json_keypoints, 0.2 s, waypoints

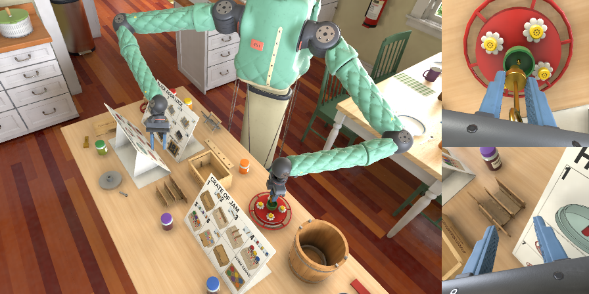R 653 -327 998, 61 29 -74, 42 -91 0, 46. L 620 264 916, 1 0 -100, 86 51 0, 26. Base. Camera 1440 302 2053, -64 -25 -73, -41 91 5
{"right": {"points": [579.8, -361.6, 1087.2, 638.8, -297.3, 998.5, 666.6, -356.7, 998.2]}, "left": {"points": [619.7, 263.6, 1035.6, 640.0, 275.4, 915.7, 600.6, 251.9, 915.5]}, "base": [0.0, 0.0, 0.000]}

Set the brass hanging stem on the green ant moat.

{"right": {"points": [579.7, -361.8, 1087.2, 638.7, -297.5, 998.5, 666.5, -356.9, 998.2]}, "left": {"points": [622.3, 267.7, 1033.4, 631.6, 273.1, 913.5, 614.5, 262.6, 913.4]}, "base": [0.1, 0.1, 0.000]}
